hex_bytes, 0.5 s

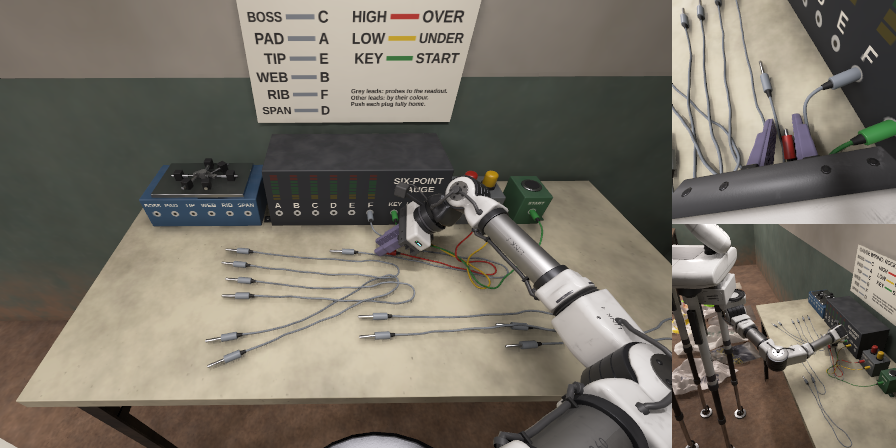R 106 547 501, -65 75 11, 17 0 99, 22. Base. Head 20 44. Camera 1371, 0 69 72, 100 0 0

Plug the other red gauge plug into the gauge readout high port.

79489B7B8800800800CB9800800800800800
